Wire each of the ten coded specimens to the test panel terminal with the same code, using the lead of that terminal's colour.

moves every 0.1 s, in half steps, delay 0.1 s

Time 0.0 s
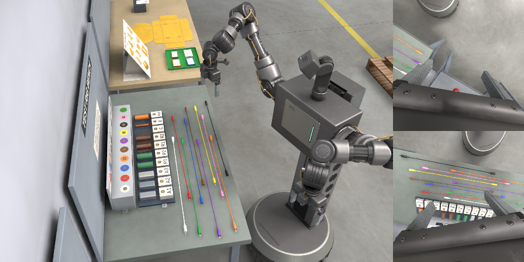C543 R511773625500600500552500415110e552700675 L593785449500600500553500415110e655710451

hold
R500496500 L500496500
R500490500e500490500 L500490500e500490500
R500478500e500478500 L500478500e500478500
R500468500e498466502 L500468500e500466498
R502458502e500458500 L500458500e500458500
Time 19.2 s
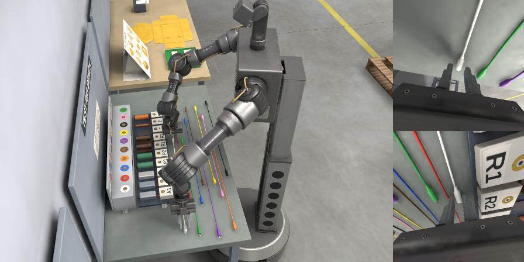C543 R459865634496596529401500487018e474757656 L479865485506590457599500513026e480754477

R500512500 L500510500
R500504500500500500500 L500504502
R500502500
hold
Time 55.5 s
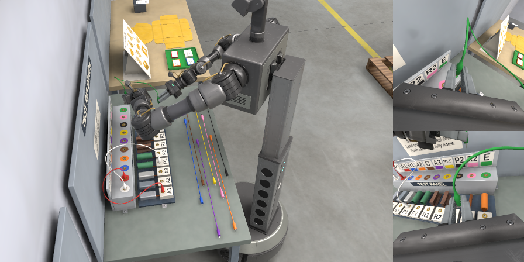C543 R438823664419544460456501590012e542775734 L395805660443544569577499564012e441759545

R468588495502514499500 L455588563499470503500
R478588498503510501500 L465596544500474500500
R488578500501506502500 L478590526500480500500
R497566499 L487578514500486500500
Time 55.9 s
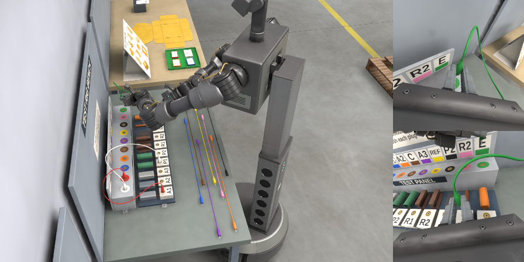C543 R432840664416544468464500593012e538784721 L386822672430544557563499578012e445769569

R500546500 L495560507
R500530500 L499542503
R500516500 L500520500
L501508497
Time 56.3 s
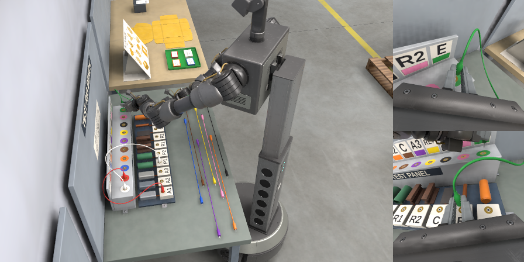C543 R431849664416543468464500593012e537788715 L385833674428544553559499581012e452775579

hold
hold
hold
hold
hold
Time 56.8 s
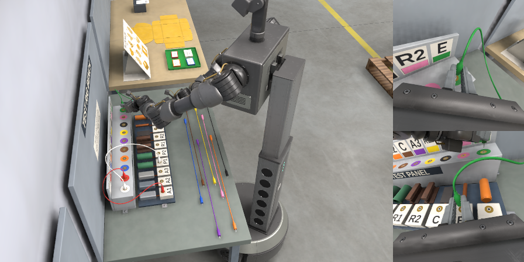C543 R431849663416543468464500593012e537788714 L385834673428544553559499581012e452776580

hold
hold
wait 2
R500508500 L500508500499500503500
R500518500 L500516500
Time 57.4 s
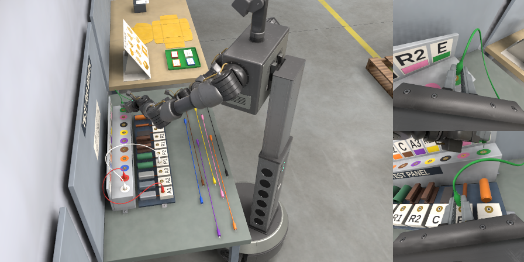C543 R431849663416543468464500593012e537788714 L385834673428544553559499581012e452776579

R500520500 L501518502
R500516500 L500516500
R500516500 L500518500
R500520500 L500522500
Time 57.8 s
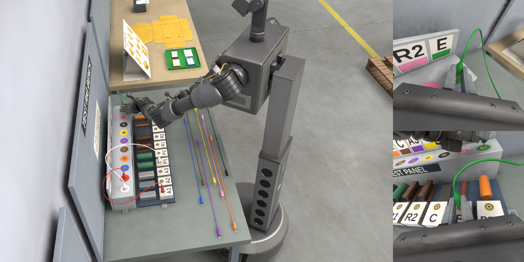C543 R431852664416543468465500593012e537790712 L385837673427543553559500581012e454777582

R500532500502500495500 L501530502498500496500
R500542500502500492500 L499540503494500494500
R500542500503500489500 L499542503493500492500
R499544498 L499546503493502490500
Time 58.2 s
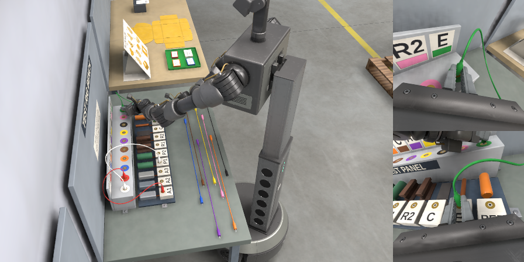C543 R431855664415543468465500594012e536790708 L385840673427543553559501581012e456778585

R500538500
R500536500 L499540503
R500526500502498492500 L499530503494502494500
R500516500502498495500 L499518503497502495500
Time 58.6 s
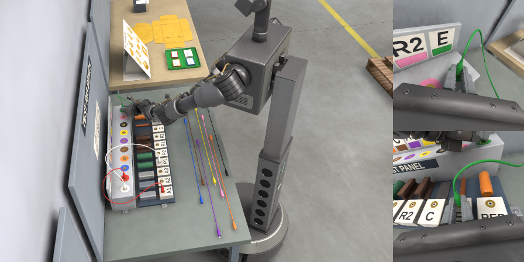C543 R431856664415543469465499594012e536791707 L385840673427543553559500581012e457779587

R500506500500498496500 L501510502498502496500
R503500501499500498500 L501504502499502498500
R503498501500500500500 L501500502
R502496499 L501500502500500500500
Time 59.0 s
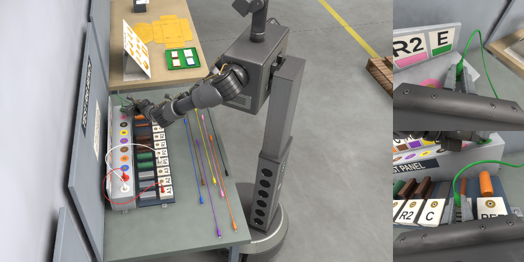C543 R431856664416543468465500594012e537791709 L385840673427543553559500581012e456779584

L501498502
hold
hold
R500500500 B500500500
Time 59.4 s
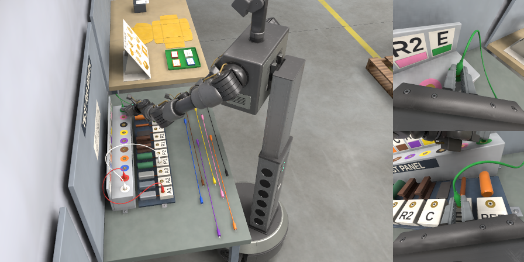C543 R431856664416544468465500594012e537791709 L385840673427543553559500581012e455779584

hold
hold
hold
R502500499500500500514 L501498502500502500514
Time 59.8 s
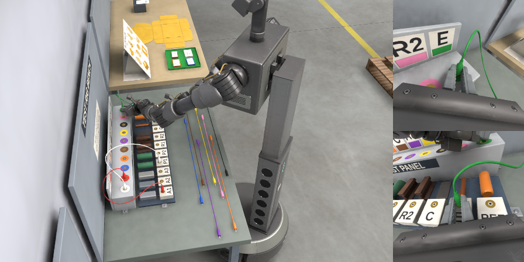C543 R431856664416544468465500594012e537791709 L385840673427543553559500581012e456778584

R505498502 L504496500
R518486508 L519484489500502500500
R535472518502500495500 L538470473499504498500
R552454524504494486500 L560452456493514490500
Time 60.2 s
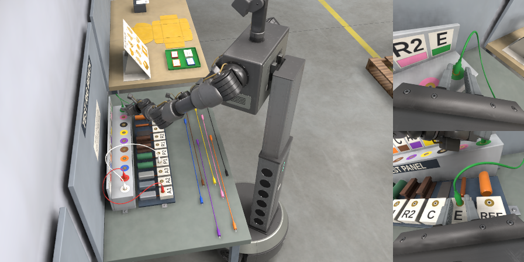C543 R433854665416544468465500594026e538790711 L388838672428544554560500580026e454778581

R564440525509488479492 L576440443486522483500
R568438529512484475500 L584442432481528478500
R571444530512482473500 L588456427478530476500
R571454534514480472500 L581472424474532478500
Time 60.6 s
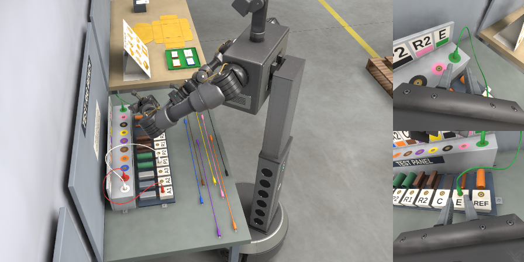C543 R446843670426557465458500591018e543781729 L403828660442557559571500570026e446771559

R571462534514480472500 L577482424472532479500
R571474534515480474500 L573494424471532480500
R569478535517480473500 L570496423470532478500
R569484535517480473500 L564502424469530480500
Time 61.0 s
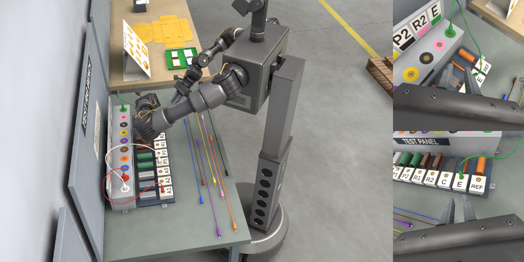C543 R460835677443573463446499584018e544767742 L419824645464574556585501553026e442761543

R565488535518482474500 L560506426468528483500
R561494533519484476500 L555508429469528485500
R554498528515484478500 L547508436471526488500
R545498524513486482500 L538508448476522490500e489470504
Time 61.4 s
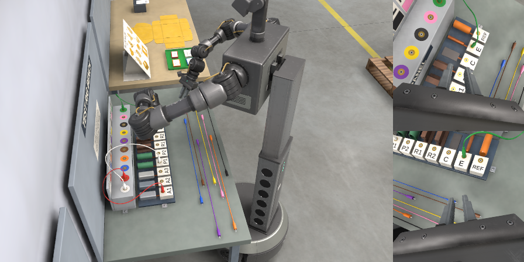C543 R473833683460586467436499577018e543756748 L430825630483588545594501535026e439753538

R534500520511490487500 L530508459480516493500
R520500512507494492500 L516504475488508495500
hold
hold
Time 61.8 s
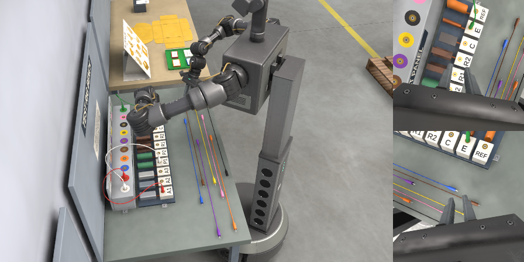C543 R479833687469590470431500573018e542752749 L435826623490593536597500526026e437749538

hold
B500500504
B500500514
B500500529
